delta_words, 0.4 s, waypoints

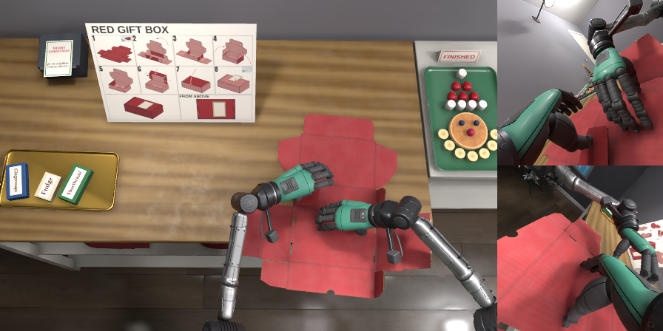R 253 1289 248, -3 100 3, -100 -3 9, 96, tips 15 -11 122, 21 105 125, 4 108 125, -12 107 122, -28 103 103. L 190 1248 350, 59 77 24, -72 64 -29, 55, tips 15 -12 125, 21 -82 125, 4 -82 125, -13 -83 121, -27 -85 109. Base. Camera 2164, 0 95 31, 100 0 0

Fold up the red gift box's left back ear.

R right 2 down 14 near 1 tipnear 1 tipright 3 close 9t500502501i500501500m500493502r500501500l500501499 L left 3 away 2 tipaway 0 close 1t501500499i500501500m500500500r501499500l500500500 B500500500
